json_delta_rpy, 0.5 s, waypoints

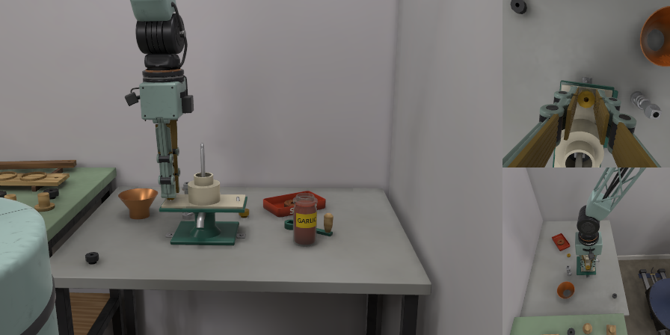R 499 -629 125, -1 0 -100, 70 -72 0, 26. Base. Camera -550 45 512, 72 -64 -27, -66 -75 -1

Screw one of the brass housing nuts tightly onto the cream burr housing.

{"arm": {"position": {"x": -0.2, "y": 0.1, "z": -1.1}, "rotation": {"roll": 0.0, "pitch": -0.5, "yaw": -47.7}, "grip": 0.00}, "base": {"forward": -0.1, "left": 0.0, "turn_left": 0.0}}
